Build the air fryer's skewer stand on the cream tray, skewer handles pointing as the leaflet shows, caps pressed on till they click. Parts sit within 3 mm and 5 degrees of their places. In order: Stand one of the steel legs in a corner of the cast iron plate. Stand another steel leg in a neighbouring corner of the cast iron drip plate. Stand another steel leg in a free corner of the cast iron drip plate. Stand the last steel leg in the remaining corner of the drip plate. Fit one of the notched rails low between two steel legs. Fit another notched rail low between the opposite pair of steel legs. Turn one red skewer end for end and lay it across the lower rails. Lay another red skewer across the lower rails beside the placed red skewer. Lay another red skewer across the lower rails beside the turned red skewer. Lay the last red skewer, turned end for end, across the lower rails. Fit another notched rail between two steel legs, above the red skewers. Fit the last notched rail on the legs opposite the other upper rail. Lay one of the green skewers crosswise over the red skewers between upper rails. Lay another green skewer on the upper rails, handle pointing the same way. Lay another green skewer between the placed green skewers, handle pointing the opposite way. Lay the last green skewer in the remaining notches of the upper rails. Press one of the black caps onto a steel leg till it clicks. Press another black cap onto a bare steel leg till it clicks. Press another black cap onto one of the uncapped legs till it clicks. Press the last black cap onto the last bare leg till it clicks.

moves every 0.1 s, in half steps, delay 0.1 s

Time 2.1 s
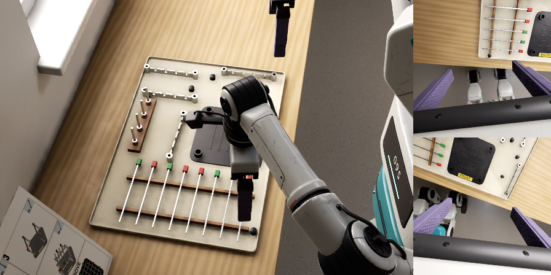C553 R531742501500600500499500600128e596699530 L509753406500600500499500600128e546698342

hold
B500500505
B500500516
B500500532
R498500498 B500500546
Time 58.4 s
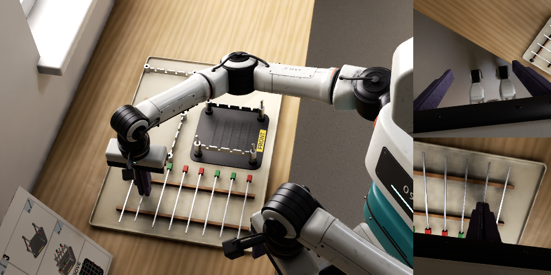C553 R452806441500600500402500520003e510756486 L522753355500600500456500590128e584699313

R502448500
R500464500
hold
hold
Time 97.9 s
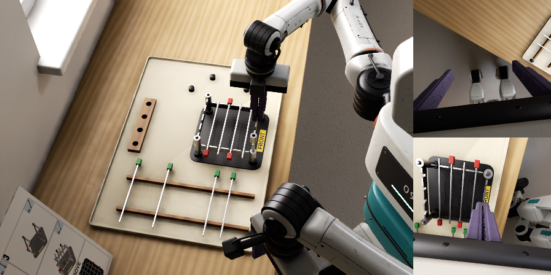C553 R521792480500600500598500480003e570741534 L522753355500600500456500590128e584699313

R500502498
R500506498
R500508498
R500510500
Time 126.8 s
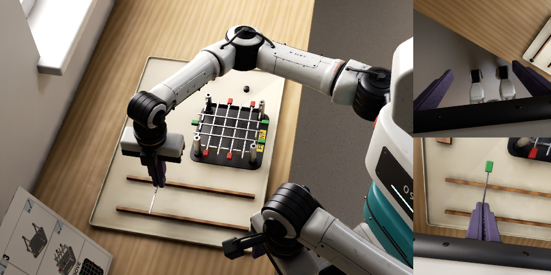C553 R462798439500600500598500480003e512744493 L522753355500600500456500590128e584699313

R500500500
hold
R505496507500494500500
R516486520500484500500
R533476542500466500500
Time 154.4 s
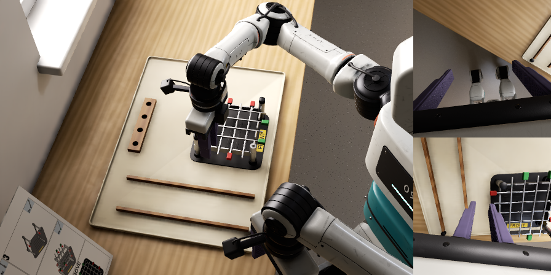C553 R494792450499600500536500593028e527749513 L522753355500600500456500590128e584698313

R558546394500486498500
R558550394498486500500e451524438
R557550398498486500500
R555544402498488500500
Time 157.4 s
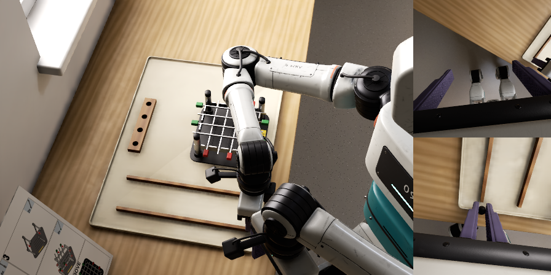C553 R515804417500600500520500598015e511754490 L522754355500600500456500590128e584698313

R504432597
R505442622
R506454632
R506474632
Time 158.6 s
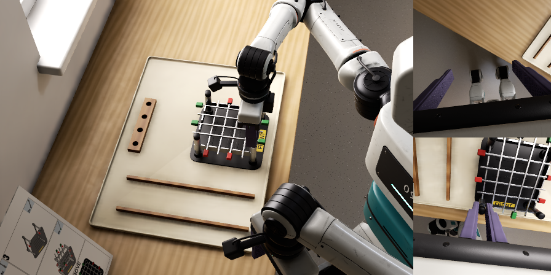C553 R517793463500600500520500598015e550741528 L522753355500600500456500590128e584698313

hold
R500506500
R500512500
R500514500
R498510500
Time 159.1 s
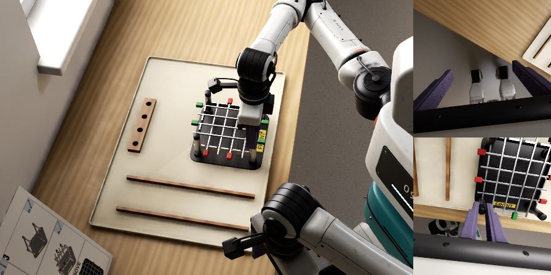C553 R517795463500600500520500598015e550741528 L522753355500600500456500590128e584698313

hold
R500502500
hold
hold
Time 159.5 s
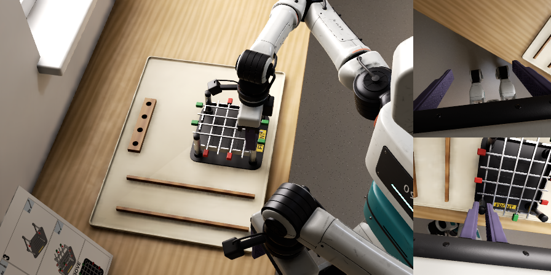C553 R517796463500600500520500598015e551741528 L522753355500600500456500590128e584698313

hold
R500504500
R500508500
R500510500
R500510500
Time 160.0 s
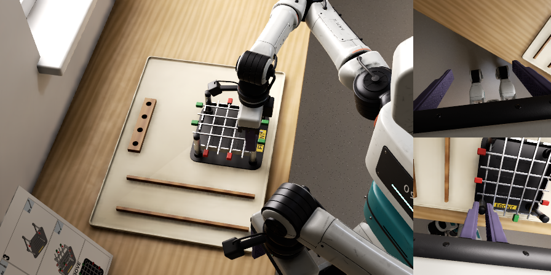C553 R517796463500600500520500598015e551741529 L523753355500600500456500590128e584698313

R500516500
R502520500
R502522500
R500524500
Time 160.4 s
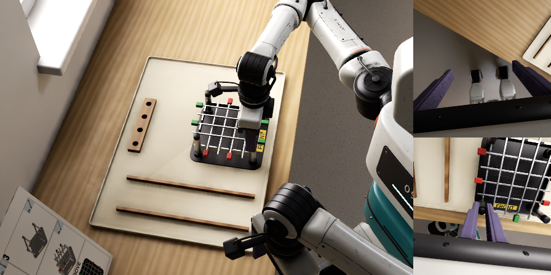C553 R517797463499600500520500598015e551741529 L523753355500600500456500590128e584698313

R500502500
hold
R500502500
hold
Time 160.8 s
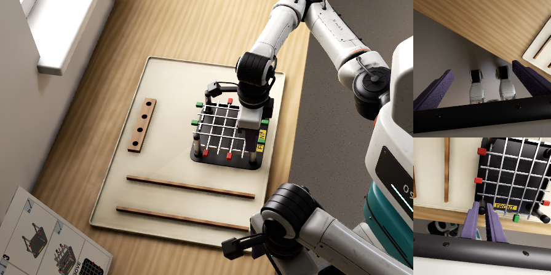C553 R517797463500600500520500598015e551741528 L522753355500600500456500590128e584698313

hold
hold
R500502500500500500535
hold
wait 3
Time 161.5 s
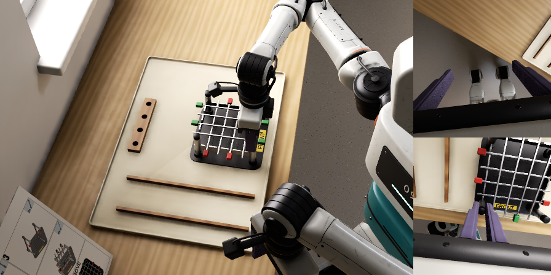C553 R517797463500600500520500598036e551741528 L522753355500600500456500590128e584698313

hold
hold
hold
hold
Re506490503
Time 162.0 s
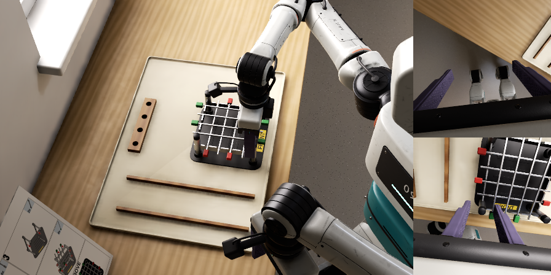C553 R517797463500600500520500598050e551741529 L522753355500600500456500590128e584698313

Re506484501
hold
Re506480501
hold
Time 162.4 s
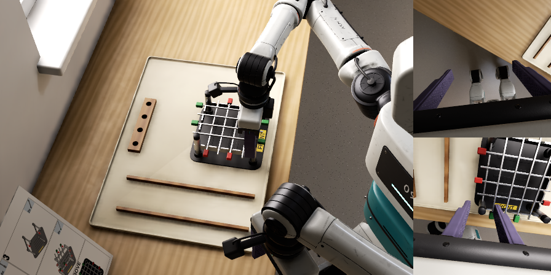C553 R517797463500600500520500598050e552738529 L522753355500600500456500590128e584698313

R502500500e506480501
Re510470501
Re508470499
Re508466497
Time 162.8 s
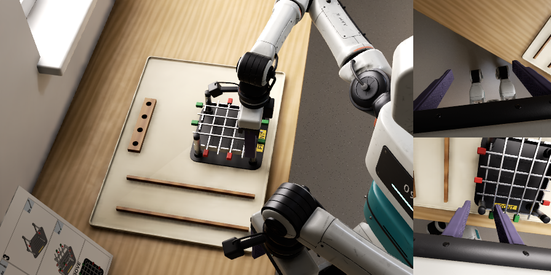C553 R517797463500600500520500598050e553732528 L522754355500600500456500590128e584698313

Re512458498
Re511454493
Re513450492
Re514444488
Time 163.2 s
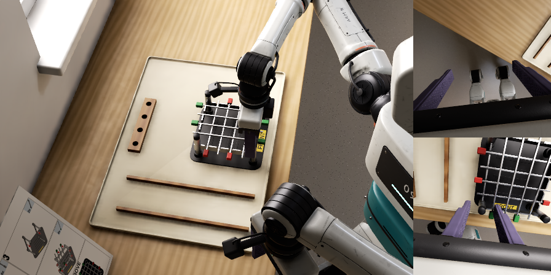C553 R517797463500600500520500598050e555723527 L522754355500600500456500590128e584698313

R498492500e516446488
R492468501498500500500e513464490
R484438502e509482495
R473406503e501482492
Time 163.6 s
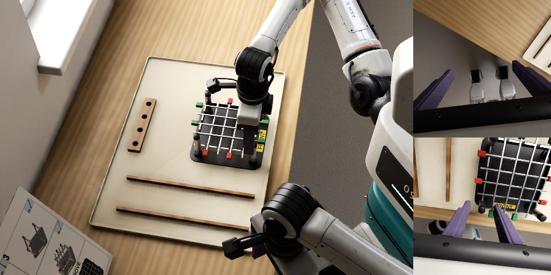C553 R515790463500600500520500598050e558714525 L522753355500600500456500590128e584698313

R469394502e496474485
R476410501
R484438500
R492470501
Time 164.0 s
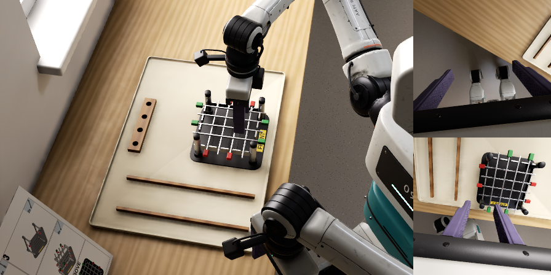C553 R510771463500600499520501598050e557709522 L522754355500600500456500590128e584698313

R498492502
hold
hold
hold
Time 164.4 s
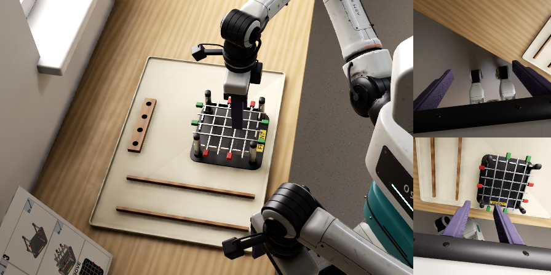C553 R509769463500600500520500598050e557708521 L522753355500600500456500590128e584698313

hold
hold
hold
hold
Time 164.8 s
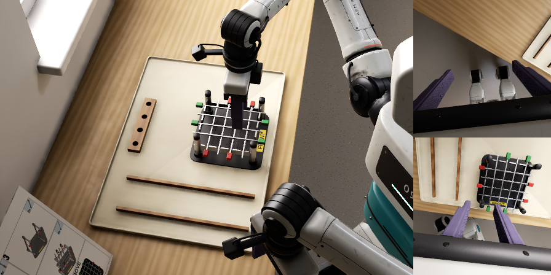C553 R509770463500600500520500598050e557708521 L522753355500600500456500590128e584698313

hold
hold
hold
hold
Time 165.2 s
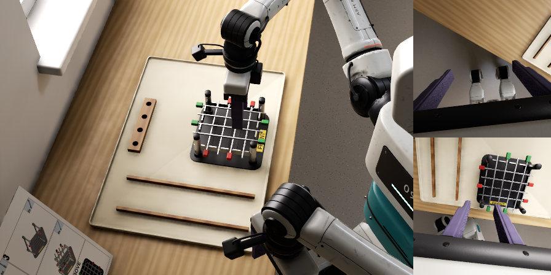C553 R509770463500600500520500598050e557708521 L522753355500600500456500590128e584698313

done
